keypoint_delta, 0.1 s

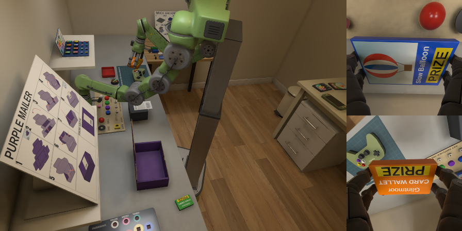R -172 741 1291, -20 98 5, -24 0 -97, 103, tips 19 -61 148, 18 58 147, -18 58 147, -18 -60 147. L -422 955 961, -5 100 -1, 27 0 -96, 126, tips 18 81 142, 18 -82 141, -18 -81 142, -18 81 142. Base. Camera 1767, 7 68 73, 99 -11 0

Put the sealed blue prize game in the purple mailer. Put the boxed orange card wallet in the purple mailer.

R500500500497500486504500514t500512502i500478501m500478501r500525502 L506483479499499498499500498t500486505i500522508m500521507r500477508 B500500500
